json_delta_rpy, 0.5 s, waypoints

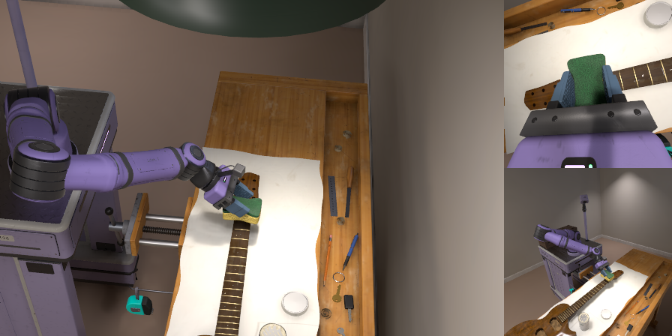R 801 -204 124, 77 -6 -63, -8 -100 0, 45. Camera 896 -1431 1484, -4 71 -71, 99 10 3

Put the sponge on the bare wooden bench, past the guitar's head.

{"arm": {"position": {"x": -0.4, "y": 3.9, "z": 2.0}, "rotation": {"roll": 0.1, "pitch": 0.0, "yaw": 0.0}, "grip": 0.47}}
